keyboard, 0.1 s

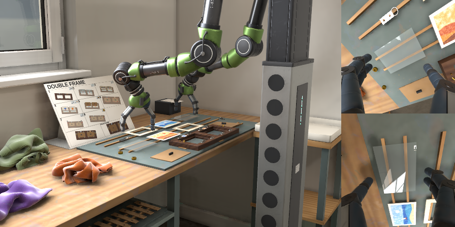R 83 449 2217, 0 100 0, 81 0 -58, 111, tips 0 -65 145, 12 64 147, -12 64 147. L -136 413 1672, -8 100 1, 95 7 30, 112, tips 0 65 145, 12 -64 147, -12 -64 147. Base. Camera 508, 0 21 98, 100 0 0

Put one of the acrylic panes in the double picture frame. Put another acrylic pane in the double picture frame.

L> d1 f5 k1 e8
